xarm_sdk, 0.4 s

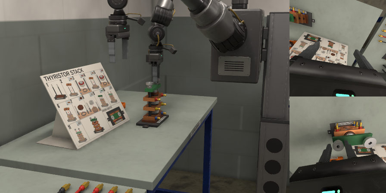R 414 -46 192, 0 0 -100, -10 99 0, 41. L 449 311 328, 0 0 -100, 0 100 0, 110. Base. Camera -77 1575 487, 31 -92 -22, -95 -32 0
right.set_servo_cartesian([413.8, -46.3, 191.7, -179.9, -0.2, -174.2])
right.set_gripper_position(316)
left.set_servo_cartesian([448.9, 311.1, 327.8, -180.0, -0.1, 180.0])
left.set_gripper_position(850)
base.move(0.0, 0.0, 0.0)

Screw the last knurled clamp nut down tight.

right.set_servo_cartesian([414.3, -46.1, 191.5, -179.9, -0.1, -159.9])
left.set_servo_cartesian([449.0, 311.2, 328.0, -180.0, 0.0, 180.0])
base.move(0.1, 0.0, 0.0)
